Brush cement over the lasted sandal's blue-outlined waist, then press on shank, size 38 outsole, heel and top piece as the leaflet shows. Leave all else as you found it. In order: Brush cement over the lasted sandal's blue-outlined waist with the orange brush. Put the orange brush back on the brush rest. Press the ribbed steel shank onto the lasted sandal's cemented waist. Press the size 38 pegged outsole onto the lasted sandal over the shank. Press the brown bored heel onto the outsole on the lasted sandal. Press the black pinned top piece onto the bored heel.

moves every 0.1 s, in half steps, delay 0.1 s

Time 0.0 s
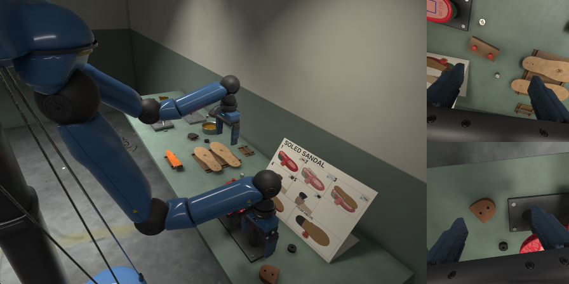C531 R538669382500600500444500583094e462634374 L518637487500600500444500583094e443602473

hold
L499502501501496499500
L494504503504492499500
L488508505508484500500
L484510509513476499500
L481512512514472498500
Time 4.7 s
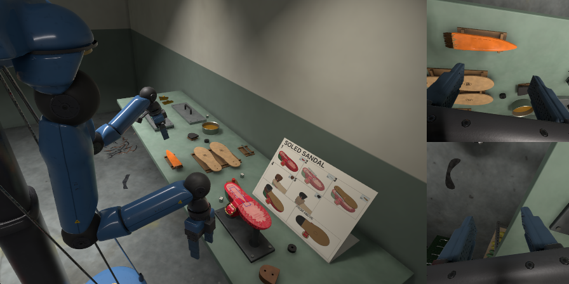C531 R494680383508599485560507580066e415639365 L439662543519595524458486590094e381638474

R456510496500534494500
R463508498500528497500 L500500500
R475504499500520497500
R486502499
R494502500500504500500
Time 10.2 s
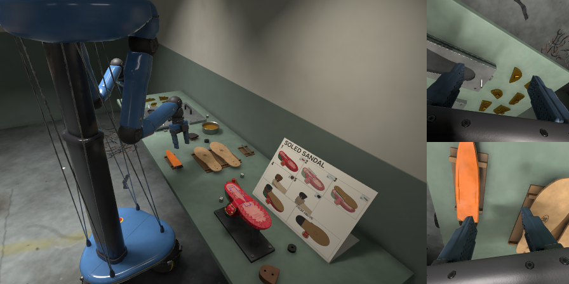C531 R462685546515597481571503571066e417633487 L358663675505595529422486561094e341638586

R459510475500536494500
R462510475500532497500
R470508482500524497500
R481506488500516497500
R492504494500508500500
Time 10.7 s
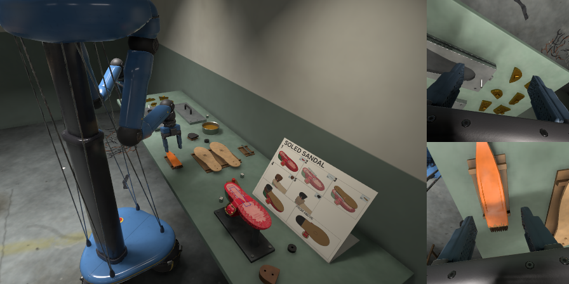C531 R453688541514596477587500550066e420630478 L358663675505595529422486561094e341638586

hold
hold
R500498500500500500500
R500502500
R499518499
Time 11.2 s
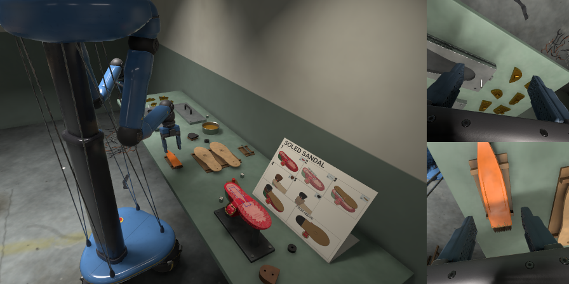C531 R453688541513597477587500549066e420630478 L358663675505595529422486561094e341638586

R499534499
R499550499
R499558499
R499548499
R500532500
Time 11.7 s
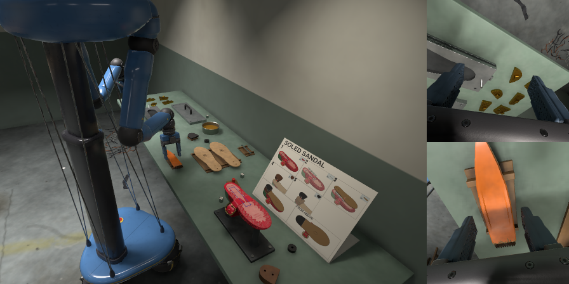C531 R452701540513596477587500549066e420631479 L358663675505595529422486561094e341638586

hold
R500504500
hold
hold
R500498500501500499460
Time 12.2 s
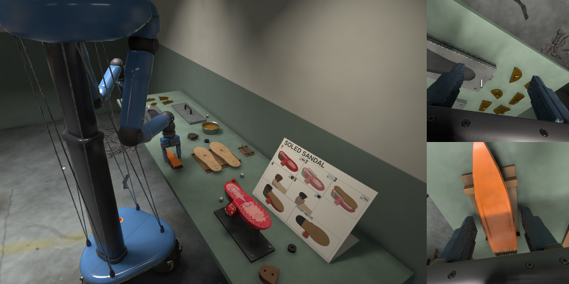C531 R452703540513597477587500549066e420631479 L358663675505595529422486561094e341638586

R500498500501500499460
R500500500500500500460
hold
R500500500500500500460
R500500500500500500490
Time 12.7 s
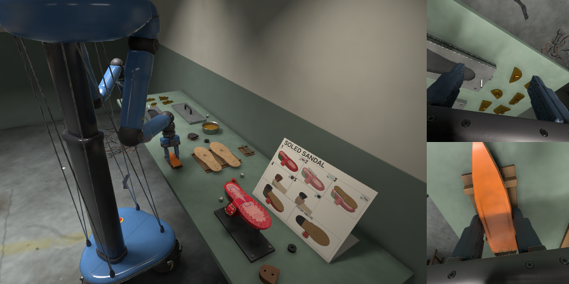C531 R452703541513597478587499549043e420631479 L358663675505595529422486561094e341638586

R500496500500500500490
R500480500500500500490
R500462500
R500446503501498501500
R502438514503496503500
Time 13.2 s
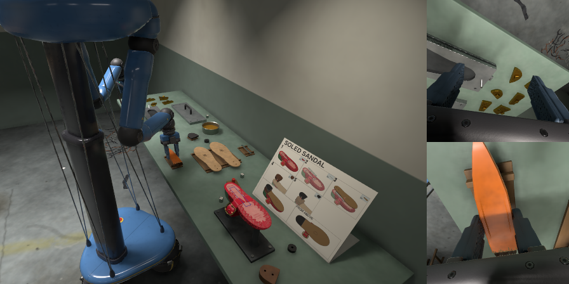C531 R452695541513597479587499550042e420630478 L358663675505595529422486561094e341638586

R512444546505490506500
R522456578509482510500
R529468595511482512500
R531476599511484512500
R530482602512484513500
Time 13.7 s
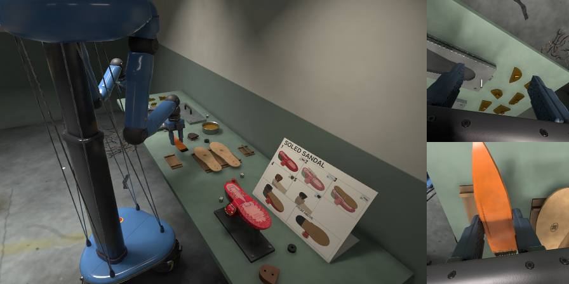C531 R458684561506599488579502561042e423637495 L358663675505595529422486561094e341638586

R530484602514484512500
R532484601514484512500
R531484599515486513500
R531486599513486515500
R532486601513484515500
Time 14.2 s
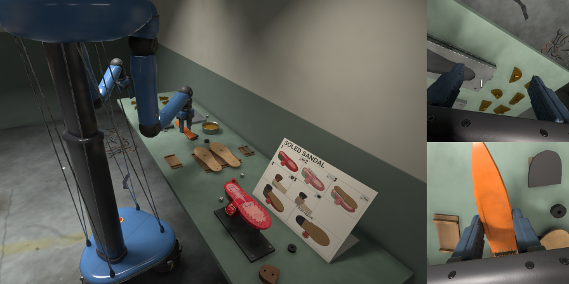C531 R467680589494600501569504572042e434640520 L358663675505595529422486561094e341638586

R532484601513486515500
R533484599513486515500
R533484599513486518500
R532482598513484518500
R532482598515484516500
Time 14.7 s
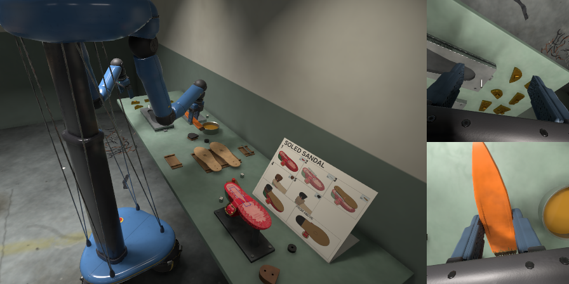C531 R476676617477597510557504582042e449635544 L358663675505595529422486561094e341638586

R532484598516486518500
R532484595516486518500
R530484586515488516500
R521488565512492511500
R514492542510494508500
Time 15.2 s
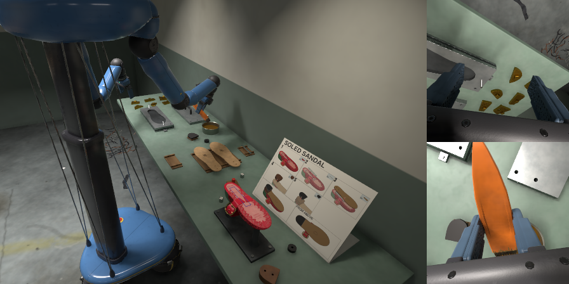C531 R485672641461590519546501589042e463622563 L358663675505595529422486561094e341638586

R505496520
hold
R499498499
hold
R501502499
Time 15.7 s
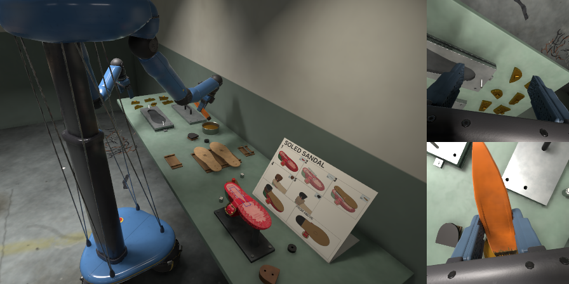C531 R485671643459589520545500590042e465620565 L358663675505595529422486561094e341638586

R503518497
R507532496
R513546494501498499500
R516552491
R515548492
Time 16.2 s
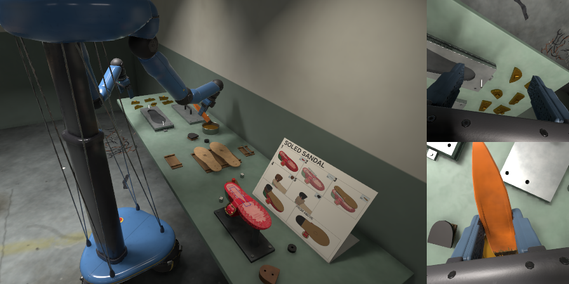C531 R488681642459589520544499590042e466619565 L358663675505595529422486561094e341638586

R512540495
R507530496
R504520496
R503510497
hold
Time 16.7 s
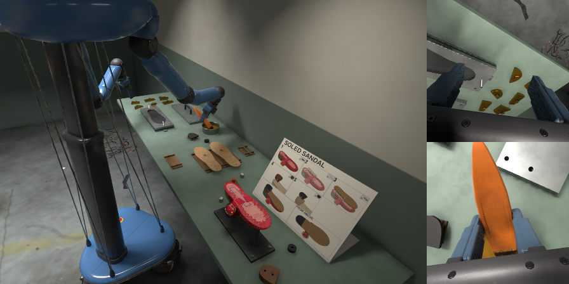C531 R490689641460589520544499590042e468618566 L358663675505595529422486561094e341638586

hold
hold
hold
hold
R496482501
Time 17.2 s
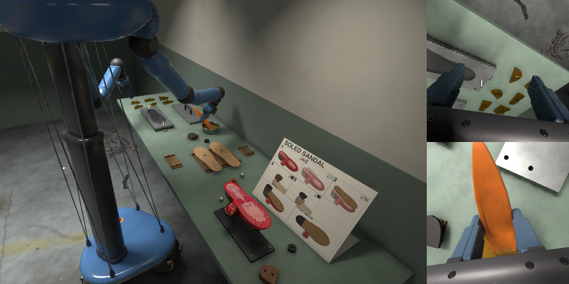C531 R490689641460589520544499590042e468618566 L358663675505595529422486561094e341638586

R490464504
R487454506
R486450505
R487452504
R489460499500496497500
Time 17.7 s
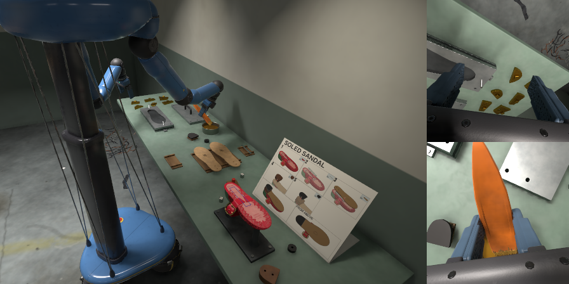C531 R487677642460589521544499590042e465620564 L358663675505595529422486561094e341638586

R496476487502486490500
R506492473505478485500
R511500455505472482500
R514504438502470479500
R516506426502470479500
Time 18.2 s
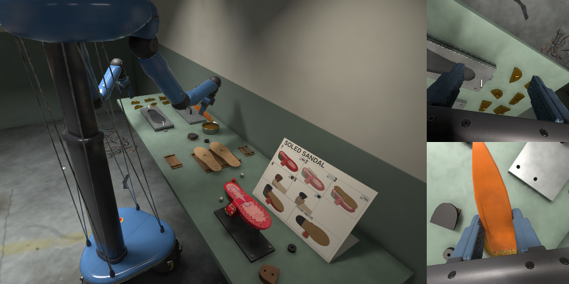C531 R488674633470594516523491597042e461626558 L358663675505595529422486561094e341638586

R518506416502468479500
R519508405501468480500
R519508399498468480500
R519508393497468481500
R522508391497468481500
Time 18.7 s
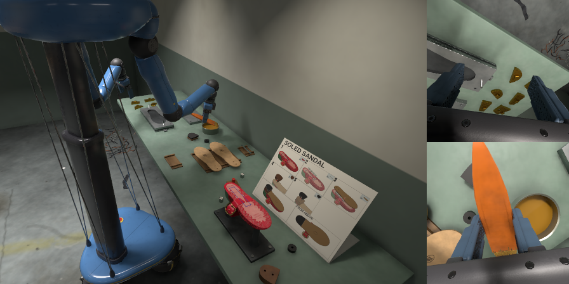C531 R493676607484598510491488599042e452635541 L358663675505595529422486561094e341638586

R521508389495470483500
R521506389494472484500
R520504388492472485500
R520502388491472487500
R521500389491472487500
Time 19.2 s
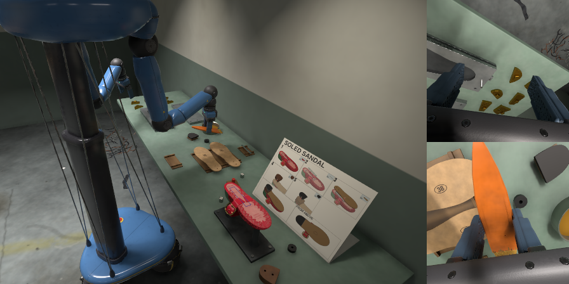C531 R499677576497600502463497593042e441640525 L358663675505595529422486561094e341638586

R521496389489474488500
R520494388488474489500
R518490386488474492500
R517486388486476494500
R517484390486476494500
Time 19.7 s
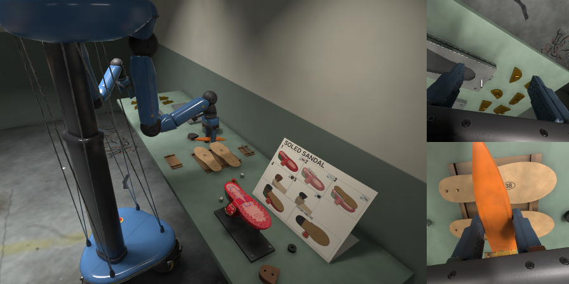C531 R503675545506600493441509580042e431640516 L358663675505595529422486561094e341638586

R517482390486476496500
R518478389485476498500
R515476389483476499500
R515474389484476501500
R517472390486476502500
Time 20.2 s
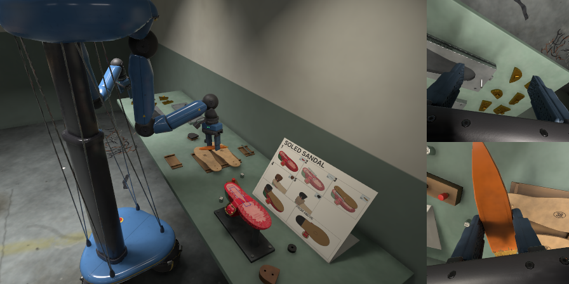C531 R507669514511598482424519562042e427640517 L358663675505595529422486561094e341638586

R517470390484476503500
R515470389484478503500
R515470389486478505500
R517468390485476508500
R515468392485476508500
